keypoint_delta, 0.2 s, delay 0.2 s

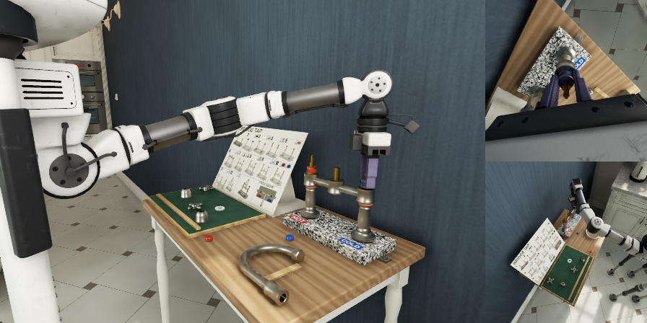R 298 193 675, 0 100 0, -7 0 -100, 26. Base. Camera 372, 0 20 98, 100 1 0

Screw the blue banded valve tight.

R500499501501500515499500485
